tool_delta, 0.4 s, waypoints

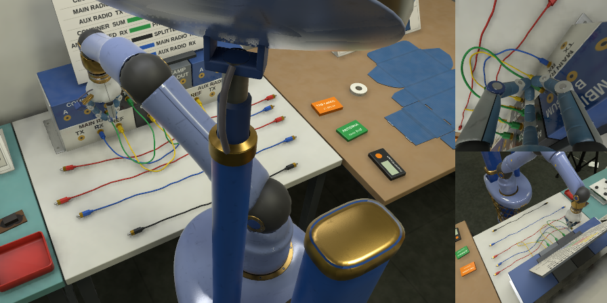R -318 896 969, -3 100 7, -49 -8 87, 4, tips 0 -9 144, 10 3 145, -10 3 145. Base. Camera 1024, 1 73 68, 100 -2 0

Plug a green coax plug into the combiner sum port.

R490512502502500500496t500506497i485495492m514495492 B500500500
